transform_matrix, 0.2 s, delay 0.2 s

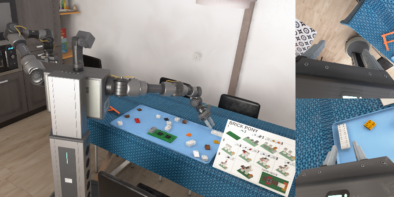R 355 -880 61, -30 -63 -71, -90 43 0, 46. L 445 389 311, 0 0 -100, 0 -100 0, 110. Base. Camera -1428 -602 1025, 91 10 -41, 14 -99 7
right matrix: -0.303 -0.903 -0.303 0.355 -0.643 0.429 -0.635 -0.880 0.703 0.003 -0.711 0.061; gripper: 0.046
left matrix: 1.000 0.000 -0.001 0.445 0.000 -1.000 0.000 0.389 -0.001 0.000 -1.000 0.311; gripper: 0.110
base: 0.000 0.000 0.000

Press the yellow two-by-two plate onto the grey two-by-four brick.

right matrix: -0.299 -0.905 -0.303 0.356 -0.641 0.426 -0.639 -0.881 0.707 0.003 -0.707 0.058
